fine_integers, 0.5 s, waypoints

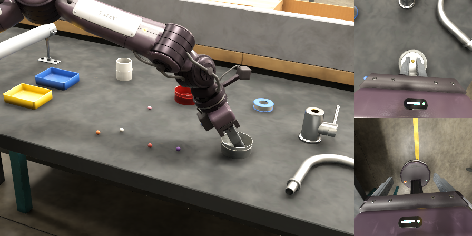R 375 11 165, 0 0 -100, 0 -100 0, 110. L 677 557 21, 44 28 -85, 54 -84 1, 16. Camera 874 -341 564, -32 82 -47, 92 38 5
37548,1107,16457,31397,-2,-25,11000,67690,55712,2073,-27650,-8216,-7898,1636

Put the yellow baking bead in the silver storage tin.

37581,1108,16452,31403,-4,-24,11000,66033,54487,5573,-27575,-8155,-7907,1636
